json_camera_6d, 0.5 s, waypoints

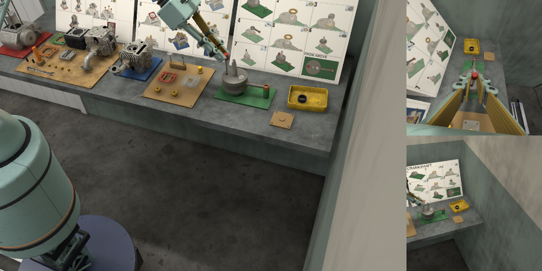R 59 -281 1265, 68 66 32, -40 70 -60, 16. Camera 906, -7 -68 -73
{"arm": {"position": [0.059, -0.281, 1.265], "rotation": [0.622, -0.276, -0.733, -0.396, 0.696, -0.599], "gripper": 0.016}}

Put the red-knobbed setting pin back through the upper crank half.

{"arm": {"position": [0.060, -0.281, 1.271], "rotation": [0.614, -0.288, -0.735, -0.391, 0.698, -0.600], "gripper": 0.000}}
